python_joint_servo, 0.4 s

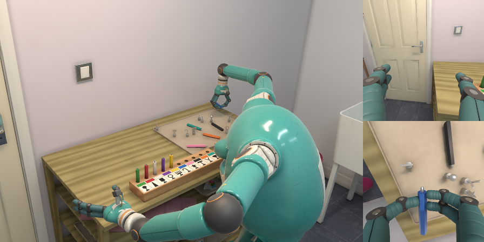R joints -21 87 29 58 96 -86 -74, 228 -764 71, 1 5 -100, 82 58 4, 9, tips 0 -15 128, 12 12 129, -12 11 129. L joints 65 103 -83 115 -99 -34 -87, 536 332 205, 83 -55 -5, -55 -83 -6, 126, tips 0 75 145, 12 -74 147, -12 -74 147. Torso joints 453. Base. Camera 102 1246 977, 16 -88 -45, -98 -19 3
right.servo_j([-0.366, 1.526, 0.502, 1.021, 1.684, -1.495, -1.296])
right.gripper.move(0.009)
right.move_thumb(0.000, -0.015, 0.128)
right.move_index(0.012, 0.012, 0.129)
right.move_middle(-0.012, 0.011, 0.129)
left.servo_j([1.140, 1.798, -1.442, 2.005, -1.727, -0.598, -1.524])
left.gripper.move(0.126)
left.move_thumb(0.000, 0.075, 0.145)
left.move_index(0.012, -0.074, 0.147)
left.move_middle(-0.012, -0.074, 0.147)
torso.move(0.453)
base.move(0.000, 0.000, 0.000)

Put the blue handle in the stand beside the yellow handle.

right.servo_j([-0.437, 1.507, 0.628, 1.191, 1.830, -1.592, -1.046])
right.gripper.move(0.000)
right.move_thumb(0.000, -0.002, 0.121)
right.move_index(0.012, 0.001, 0.124)
right.move_middle(-0.012, 0.001, 0.124)
